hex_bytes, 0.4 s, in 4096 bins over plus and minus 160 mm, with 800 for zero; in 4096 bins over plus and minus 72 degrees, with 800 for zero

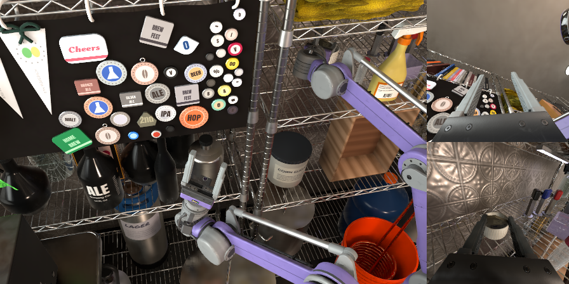R 380 625 1084, 47 21 86, 88 0 -48, 47. L -13 586 516, 18 -98 -2, 92 18 -35, 61. Camera 1945, 0 71 70, 100 0 0

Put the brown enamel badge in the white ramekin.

8017DAA727F977E7F989F8008008008008008003CA
